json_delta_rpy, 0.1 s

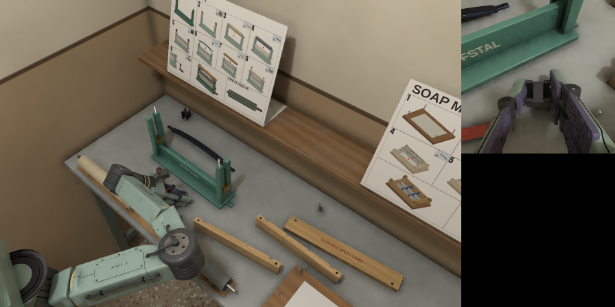R 693 187 833, 69 -17 -70, -24 -97 0, 29. Base. Camera 440 -553 1911, 34 57 -75, 84 -54 -2

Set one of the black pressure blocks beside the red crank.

{"arm": {"grip": 0.19}}
